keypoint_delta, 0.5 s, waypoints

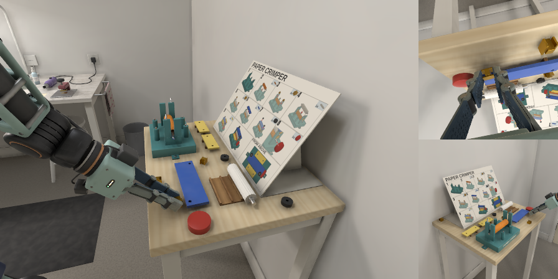R -79 365 370, 67 71 21, -33 3 94, 21. Base. Camera 399, 1 49 87, 100 -2 0

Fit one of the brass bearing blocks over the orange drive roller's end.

R495483508511487480491525440 B500500500
